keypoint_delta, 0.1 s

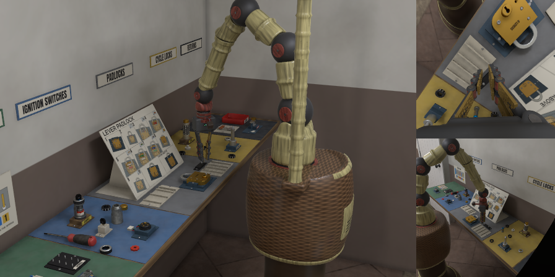R -20 824 2085, 0 100 -1, -93 0 -36, 16. Base. Camera 892, 0 34 94, 100 0 0

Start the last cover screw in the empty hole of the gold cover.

R497501525494500513508500489 B500500500
